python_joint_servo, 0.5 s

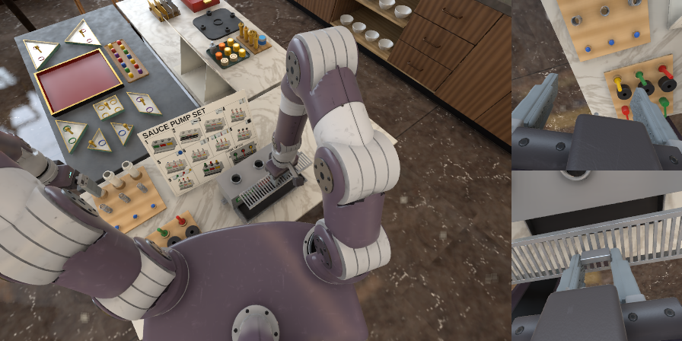R joints -9 33 22 121 0 4 -20, 346 -143 965, 0 0 -100, 48 -88 0, 35. L joints 45 24 20 102 -1 34 -44, 332 457 1068, -1 1 -100, 0 -100 -1, 94. Torso joints 839. Base. Camera 6 -10 1695, 46 -7 -89, -15 -99 0
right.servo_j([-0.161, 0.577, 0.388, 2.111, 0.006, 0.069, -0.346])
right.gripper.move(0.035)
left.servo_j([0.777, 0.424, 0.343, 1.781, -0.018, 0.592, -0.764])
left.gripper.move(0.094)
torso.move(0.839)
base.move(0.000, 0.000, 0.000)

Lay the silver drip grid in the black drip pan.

right.servo_j([-0.172, 0.682, 0.429, 2.044, 0.011, -0.010, -0.331])
right.gripper.move(0.000)
left.servo_j([0.779, 0.428, 0.342, 1.777, -0.017, 0.593, -0.766])
